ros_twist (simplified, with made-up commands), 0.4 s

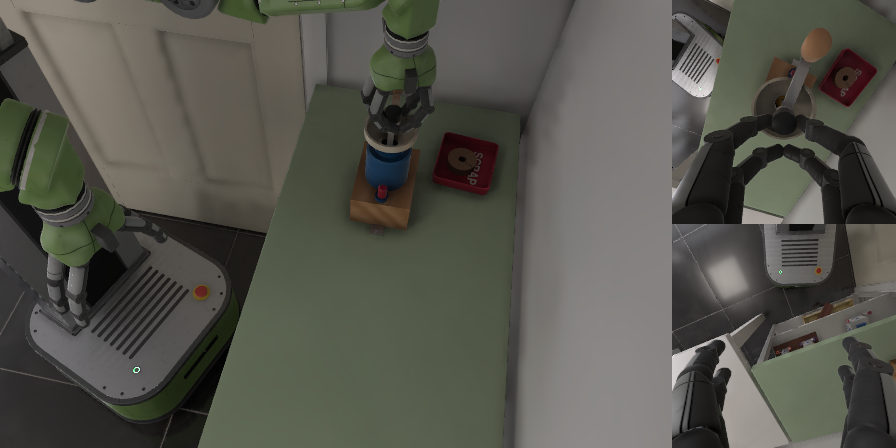R 374 -108 236, 0 0 -100, 0 100 0, 126, tips 18 -74 147, 18 74 147, -18 74 147, -18 -74 147. L 564 331 233, 0 0 -100, 73 68 0, 21, tips 19 18 147, 18 -19 147, -18 -7 142, -18 6 142. Base. Camera 824 -255 918, -29 45 -84, 85 53 0

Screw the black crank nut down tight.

right_twist: {linear: {x: 0.000, y: -0.001, z: 0.000}, angular: {x: 0.00, y: 0.00, z: 0.00}}
right_gripper: {position: 0.126}
right_thumb: {thumb_x: 0.000, thumb_y: 0.000, thumb_z: 0.000}
right_index: {index_x: 0.000, index_y: 0.000, index_z: 0.000}
right_middle: {middle_x: 0.000, middle_y: 0.000, middle_z: 0.000}
right_ring: {ring_x: 0.000, ring_y: 0.000, ring_z: 0.000}
left_twist: {linear: {x: -0.037, y: -0.009, z: 0.000}, angular: {x: -0.01, y: 0.00, z: -2.24}}
left_gripper: {position: 0.006}
left_thumb: {thumb_x: 0.000, thumb_y: 0.000, thumb_z: 0.000}
left_index: {index_x: 0.000, index_y: 0.000, index_z: 0.000}
left_middle: {middle_x: 0.000, middle_y: 0.000, middle_z: 0.000}
left_ring: {ring_x: 0.000, ring_y: 0.000, ring_z: 0.000}
cmd_vel: {linear: {x: 0.000, y: 0.000}, angular: {z: 0.000}}
